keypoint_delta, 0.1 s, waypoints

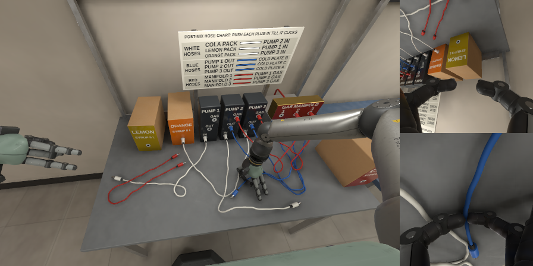R 222 738 348, -9 98 -15, 64 -6 -77, 1, tips 0 -11 128, 23 97 134, 0 8 130, -23 94 136. L -440 405 306, 31 75 59, -88 0 47, 25, tips 0 22 129, 23 -103 129, 0 -21 130, -23 -102 129. Base. Camera 738, 0 74 67, 100 0 0

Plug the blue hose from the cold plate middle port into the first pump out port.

R501502499502499497496499504t500503499i500494504m500492496r500497502 L500500501496500500504500496t500500500i500500500m500500500r500501501 B500500500
